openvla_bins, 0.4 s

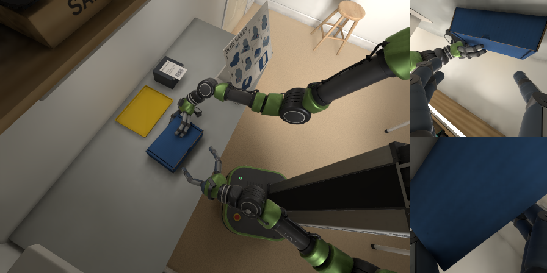R -138 -33 833, -50 87 5, 56 36 -75, 80, tips 0 -47 146, 12 54 147, -12 47 147. L -23 92 695, -48 -65 59, -83 55 -7, 111, tips 0 65 146, 12 -64 147, -12 -62 147. Base. Camera 1617, 9 -38 -92

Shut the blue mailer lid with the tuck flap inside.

122 149 119 132 114 91 113 128 122 128 128 130 128 128 129 128 106 146 118 110 161 88 255 128 130 127 128 125 127 128 125 127 128 128 128
